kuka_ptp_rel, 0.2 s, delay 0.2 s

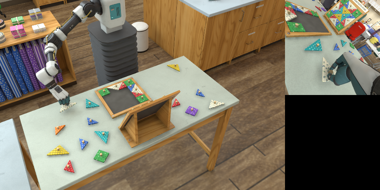R joints 8 64 75 89 -63 -47, 422 -577 61, 0 0 -100, 89 45 0, 3, tips 15 33 124, 16 57 126, 7 44 70, -10 40 61, -21 40 55. Torso joints 403. Base. Camera 1671 -756 1182, -63 38 -68, 53 85 -2

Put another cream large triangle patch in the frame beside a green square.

PTP_REL {A1 -4.85, A2 1.01, A3 7.78, A4 -10.66, A5 5.06, A6 19.29}
GRIP(0.0)
